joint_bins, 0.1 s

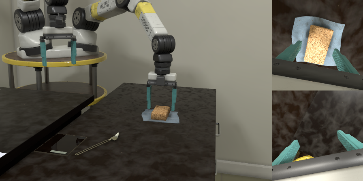R joints -8 23 -6 117 -11 41 11, 526 -147 222, 0 0 -100, 0 -100 0, 110. L joints 8 68 6 59 -18 54 -40, 762 205 44, 0 0 -100, 71 71 0, 90. Camera 1786 -539 433, -83 50 -25, 51 86 2

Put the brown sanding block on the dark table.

128 128 128 128 128 128 128 255 128 131 128 125 128 127 128 209
